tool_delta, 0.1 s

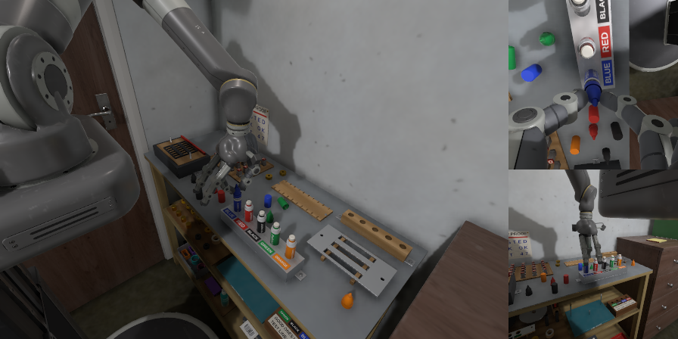R -43 451 589, -4 100 -2, -86 -4 -50, 13, tips 0 -19 175, 30 112 166, 0 18 177, -30 112 166. Base. Camera 584, 1 55 83, 100 -2 0

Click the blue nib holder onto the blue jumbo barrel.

R500499510500500500487t500507497i500500500m500487495r500500500 B500500500
